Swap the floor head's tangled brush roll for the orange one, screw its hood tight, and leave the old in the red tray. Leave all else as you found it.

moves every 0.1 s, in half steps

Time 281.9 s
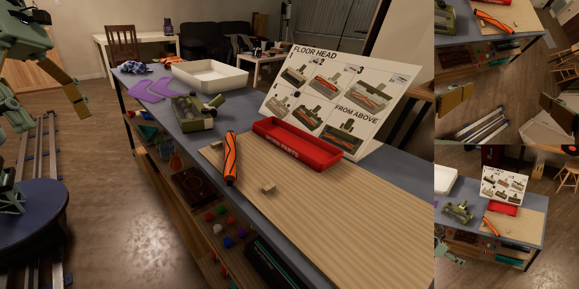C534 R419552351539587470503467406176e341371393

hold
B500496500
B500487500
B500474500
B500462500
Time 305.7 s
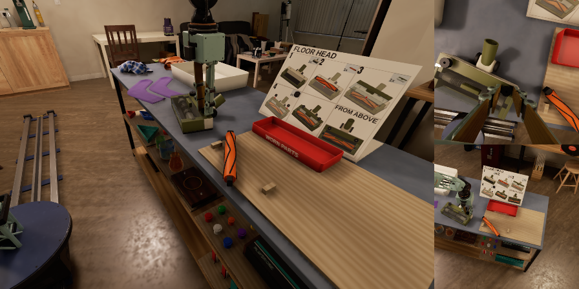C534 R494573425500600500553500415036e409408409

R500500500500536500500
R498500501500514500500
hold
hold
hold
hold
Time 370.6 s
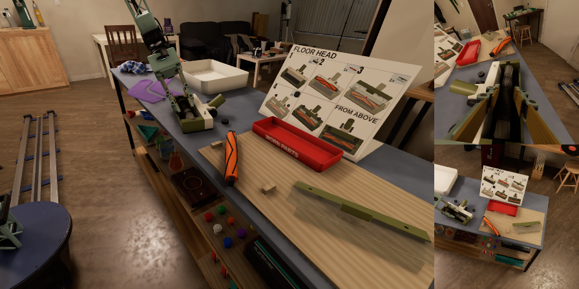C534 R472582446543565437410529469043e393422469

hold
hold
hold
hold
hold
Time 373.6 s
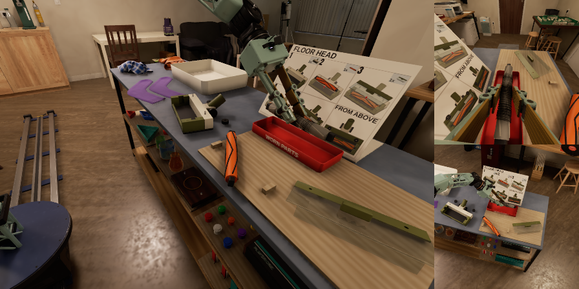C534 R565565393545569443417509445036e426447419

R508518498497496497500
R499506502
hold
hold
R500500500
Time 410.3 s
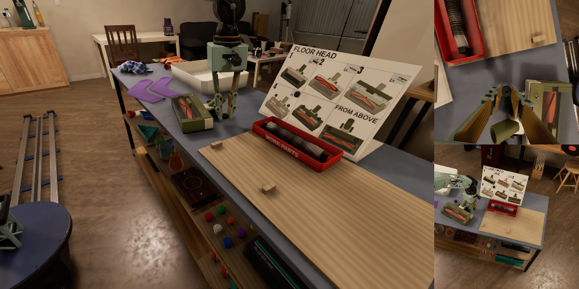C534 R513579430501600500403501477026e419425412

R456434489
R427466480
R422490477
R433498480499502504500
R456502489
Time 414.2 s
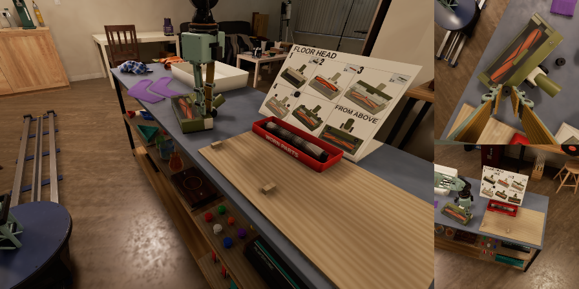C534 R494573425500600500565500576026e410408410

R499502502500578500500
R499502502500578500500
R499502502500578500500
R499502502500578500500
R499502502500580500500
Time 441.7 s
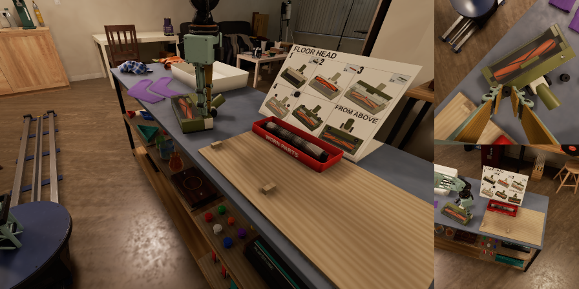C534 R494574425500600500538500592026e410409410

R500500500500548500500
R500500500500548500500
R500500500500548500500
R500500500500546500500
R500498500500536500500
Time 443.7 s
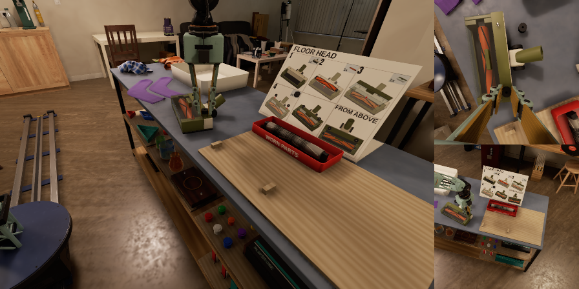C534 R494575425500600500600500506025e410409410

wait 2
R500500500500500500500
R500500500500514500500
R500500500500528500515
R500500500500524500500
hold
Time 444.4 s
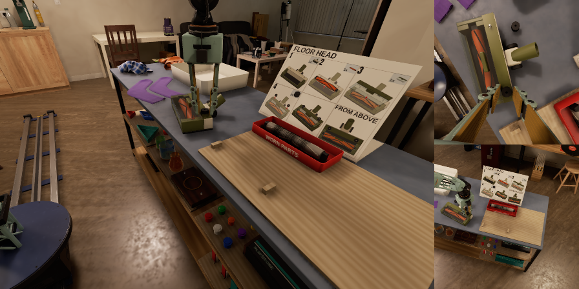C534 R494575425500600500600500494040e410409410

hold
hold
hold
R500484500
R501466502
R501452510500496500503
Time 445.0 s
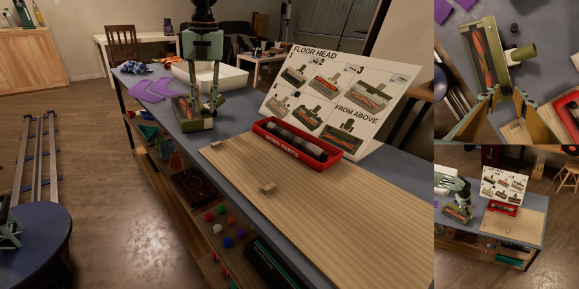C534 R494571425500600500600500493040e409407409

R501452518500490500500
R500466525500480500500
R501482527501468502500
R504498530501464502500
R502500532500464500500
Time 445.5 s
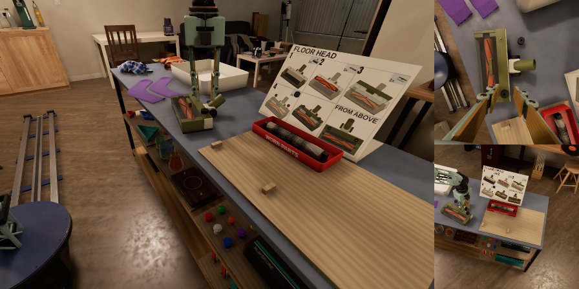C534 R494563432500600500599500515043e406404413

R501500537500462500500
R502502539500462500500
R503502536500464500500
R503500536500464500500
R503500536500464500500
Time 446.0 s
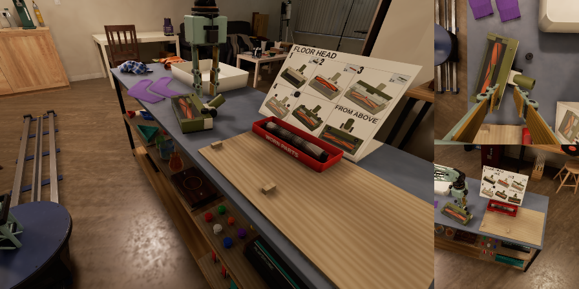C534 R495563442500600499587501549043e406406419

R501500537502464499500
R501500537502462499500
R501500537500462500500
R504502538500464500500
R503502536502464499500
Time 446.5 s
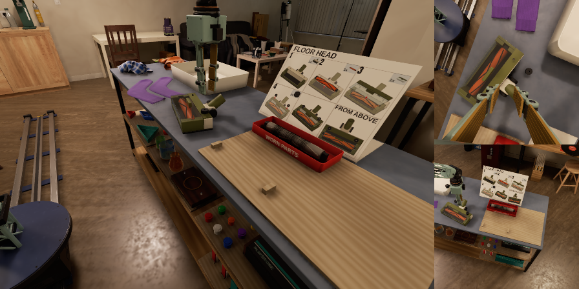C534 R496563452500600499564501577043e406408425

R501502537502464499500
R501500537502464499500
R501500537500464500500
R501500537500464500500
R502500539502464499500
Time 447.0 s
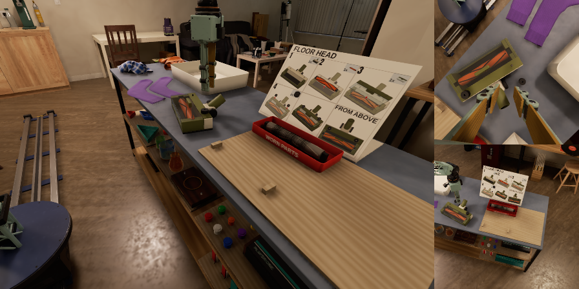C534 R496564462500600499533501594043e406411431

R504500538502462499500
R503502536502462499500
R501502537502464499500
R500502533502464499500
R502504531500466500500
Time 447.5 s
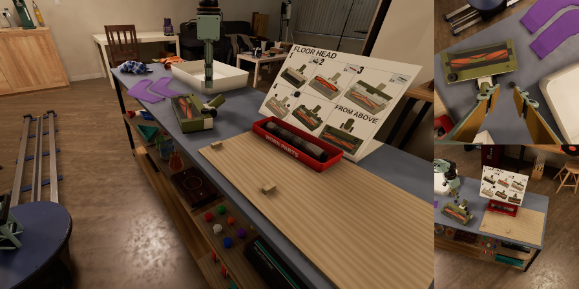C534 R497564472500600500501500600043e406414436

R503510526500474500500
R502514524500482500500
R500516515502490499500
R500514506
R500508500
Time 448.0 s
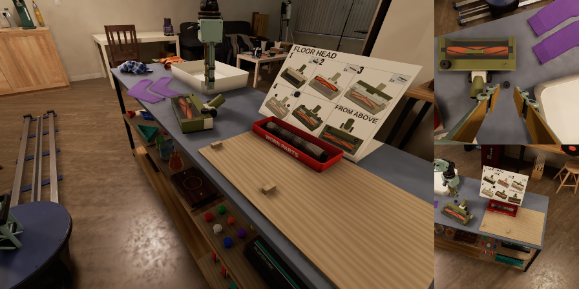C534 R497567477499600500482500598043e407418440

hold
hold
hold
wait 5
R500506500499496498500
R500516500499488498500
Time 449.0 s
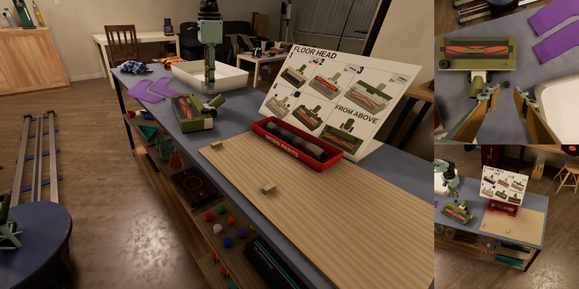C534 R497568477500600500481500598043e407418440

R500528500500480500500
R500538500500474500500
R500544500500468500500
R498544501499468498500
R500538500499474498500
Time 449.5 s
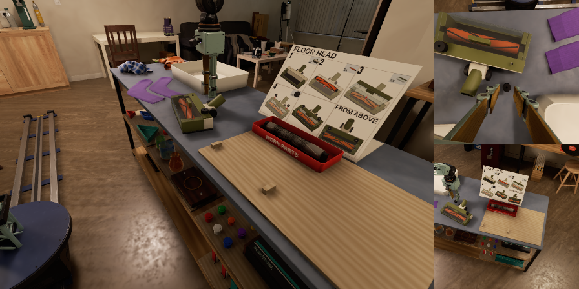C534 R497578477500600500456500590043e409424441

R500530500499482498500
R501530502
R500534500500498500500
R500526500
R500514500
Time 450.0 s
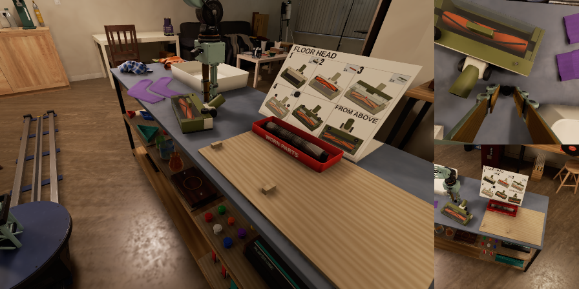C534 R497587477500600499449501586043e412429442

R498504501
R500502500
hold
R500500500500500500473
hold
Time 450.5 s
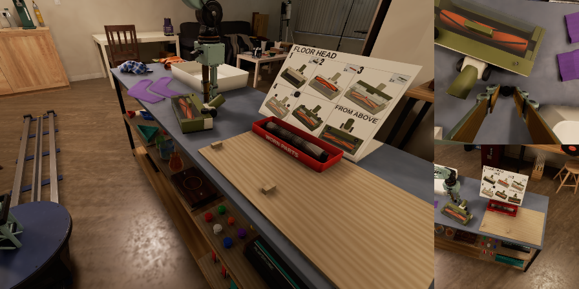C534 R497587478500600499449501586042e412429442

hold
hold
hold
hold
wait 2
R500484500
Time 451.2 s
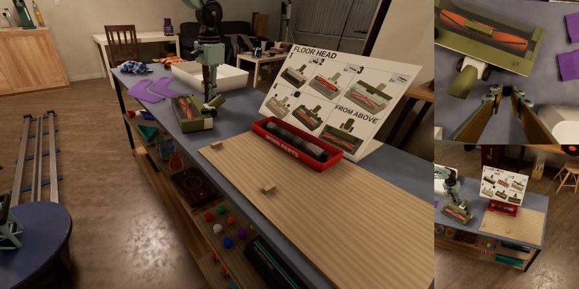C534 R497587478500600499449501586025e412429442

R500466500
R499438498
R498424499
R486434493501496502500
R472458489501490502500
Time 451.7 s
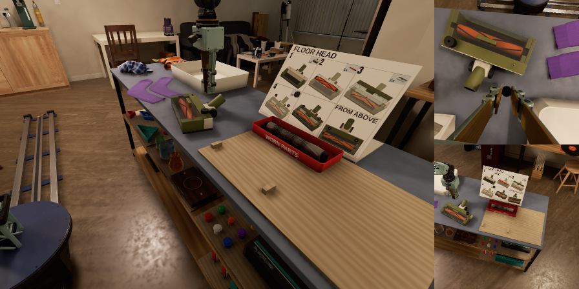C534 R496572477501600500448501585025e407418440

R451484480499478502500
R433494472499472502500
R435500474499474502500
R447500479499480502500
R468502488499488504500
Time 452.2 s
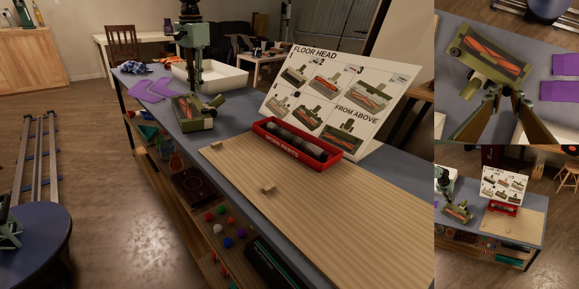C534 R481570471502600500431501572025e399405437

R486500493499494504500
hold
R500502500
hold
hold
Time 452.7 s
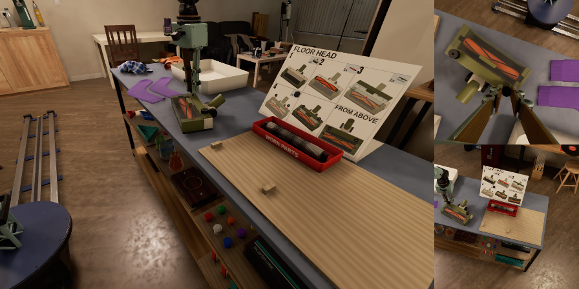C534 R479570470500600500429500570025e399405437

hold
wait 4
R500502500
R500506500500502500500
R500508500500514500500
R500506500500528500500
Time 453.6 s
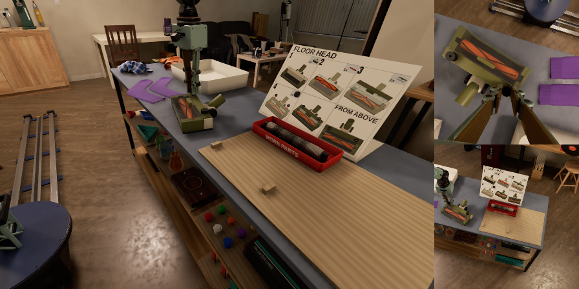C534 R479572470500600500435500576025e400406437

R500504500499536498500
R500506500499536498500
R500506500500536500500
R500506500500536500500
R500504500500534500500
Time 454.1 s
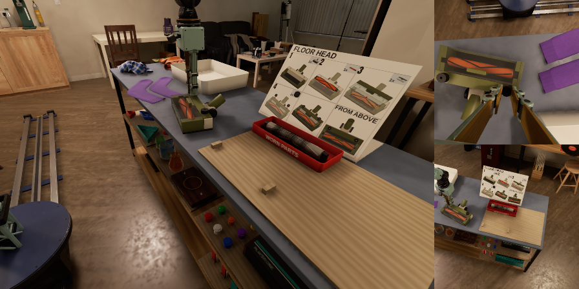C534 R479573470501600500465501594025e400406437

R500504500500538500500
R502502499500554500500
R500502500500570500500
R500502500500578500500
R500502500500580500500
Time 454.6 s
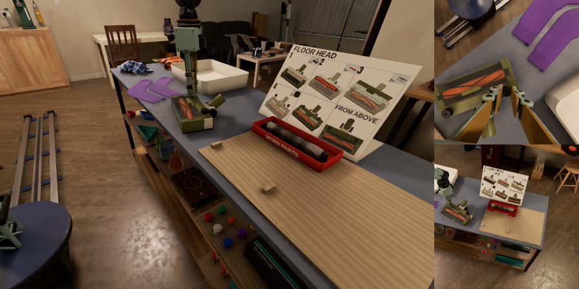C534 R479573470500600500525500597025e400407437

R500502500500578500500
R500502500500578500500
R500502500500580500500
R500502500500580500500
R500502500500578500500
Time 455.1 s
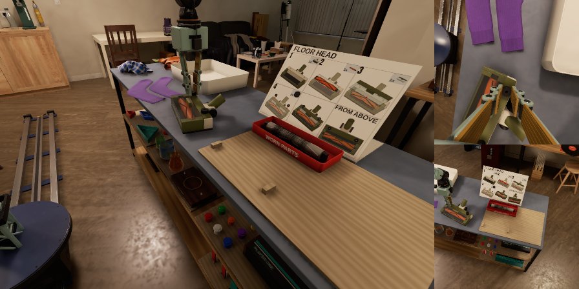C534 R479573470500600500585500552025e400407437

R500502500500578500500
R500502500500578500500
R500502500500580500500
R500502500500580500500
R500502500500578500500
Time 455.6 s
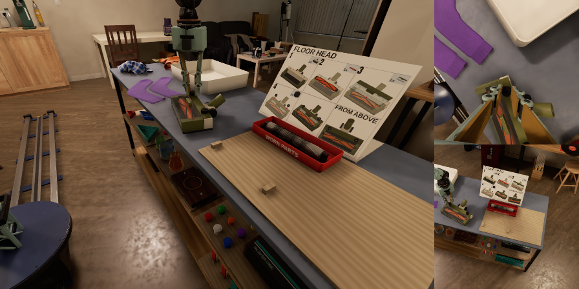C534 R479573470500600500598500478025e400407437

R500502500500578500500
R500502500500580500500
R500502500500580500500
R500502500500572500500
R500502500500544500500
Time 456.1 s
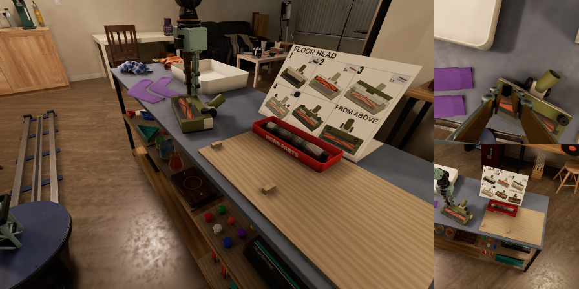C534 R479573470500600500560500420025e400407437

hold
R500502500500502500500
hold
hold
R500502500500500500511
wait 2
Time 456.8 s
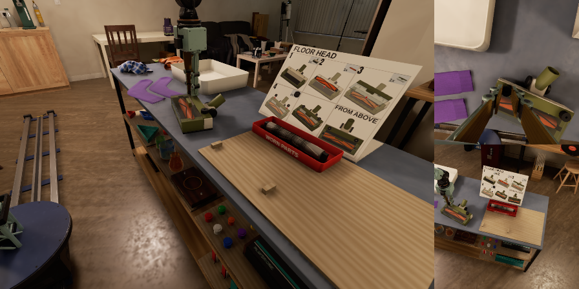C534 R479573470500600500557500418026e400407437

hold
hold
hold
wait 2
R500500500500466500500
R500500500500430500500
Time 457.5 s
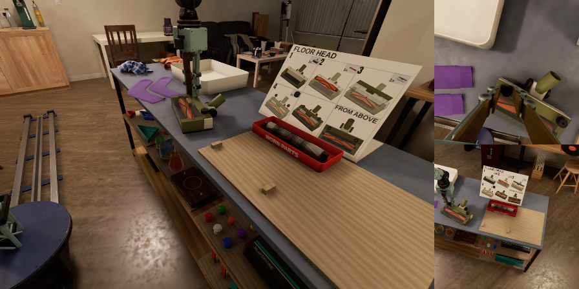C534 R479574470500600500571500430036e401407437

R500500500500420500500
R500500500501420502500
R500500500501420502500
R500500500500420500500
R500500500500420500500
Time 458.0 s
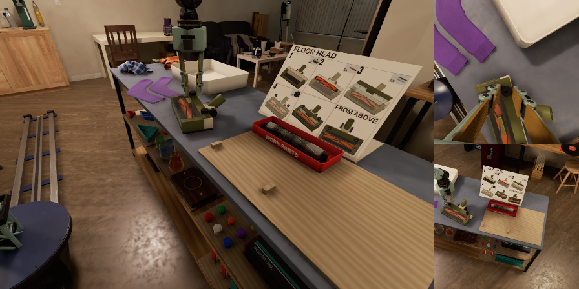C534 R479574470500600500600500500036e401407437

R500500500500420500500
R500502500500422500500
R500500500500420500500
R500500500500420500500
R500500500500422500500
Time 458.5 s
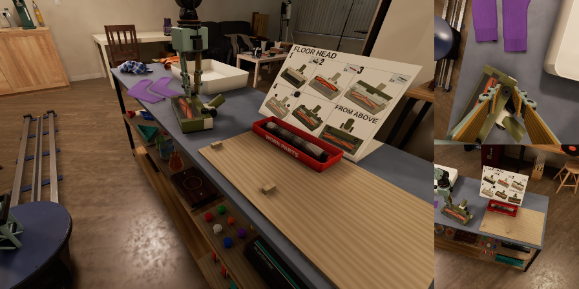C534 R479574470500600499571501570036e401407438

R500500500500422500500
R500500500500420500500
R500500500500420500500
R500500500500420500500
R502500499500420500500
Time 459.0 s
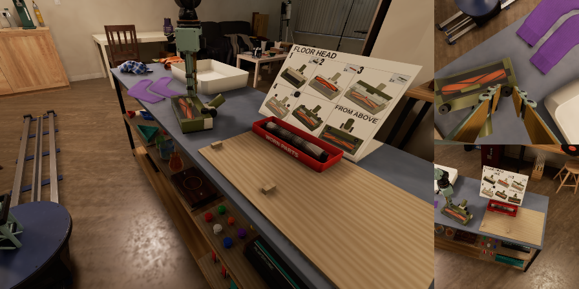C534 R479574470500600499502501600036e400407438

R500498500500422500500
R500500500500422500500
R500500500500420500500
R500500500500420500500
R500500500500420500500
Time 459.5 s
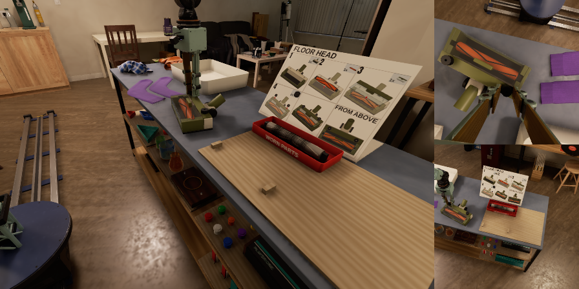C534 R479574470501600500431500573036e400407437

R500500500500420500500
R500500500500422500500
R500498500500420500500
R500500500500420500500
R500500500500420500500
